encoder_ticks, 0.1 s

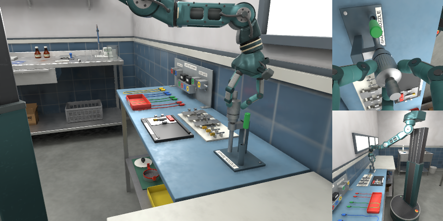R joints 57 52 35 -6 -64 -165, 383 -466 190, -9 26 -96, -33 90 28, 35, tips 0 -26 151, 22 13 152, -23 13 152. Torso joints 843. Base. Camera -304 -742 406, 74 59 -32, 62 -79 0
2695,2645,2447,1980,1317,168,35,0,-26,151,22,13,152,-23,13,152,843,0,0,2048

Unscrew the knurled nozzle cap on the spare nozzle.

2695,2656,2423,1918,1298,341,37,0,-28,151,22,13,151,-24,13,151,843,0,0,2048
